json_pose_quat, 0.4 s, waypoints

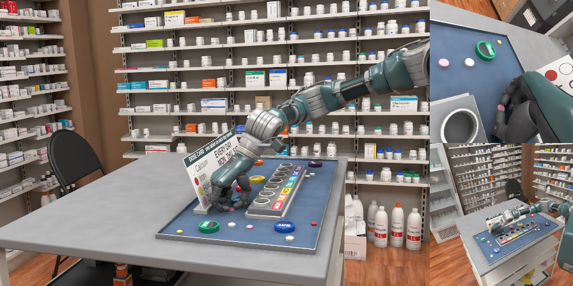R 585 -98 0, 0 -2 -100, 96 29 -1, 3, tips 18 33 106, 19 58 107, 6 44 73, -10 40 65, -21 40 58. Base. Camera 701 883 379, -9 -97 -21, -99 10 -5
{"arm": {"position": [0.585, -0.098, 0.000], "rotation": [0.004, 0.595, 0.804, -0.009], "gripper": 0.003, "thumb": [0.018, 0.033, 0.106], "index": [0.019, 0.058, 0.107], "middle": [0.006, 0.044, 0.073], "ring": [-0.010, 0.040, 0.065], "little": [-0.021, 0.040, 0.058]}, "base": [0.000, 0.000, 0.000]}

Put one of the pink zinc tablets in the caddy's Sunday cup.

{"arm": {"position": [0.575, -0.128, 0.028], "rotation": [0.004, 0.592, 0.806, -0.005], "gripper": 0.001, "thumb": [0.018, 0.038, 0.104], "index": [0.019, 0.055, 0.107], "middle": [0.006, 0.044, 0.069], "ring": [-0.010, 0.040, 0.060], "little": [-0.021, 0.040, 0.055]}}
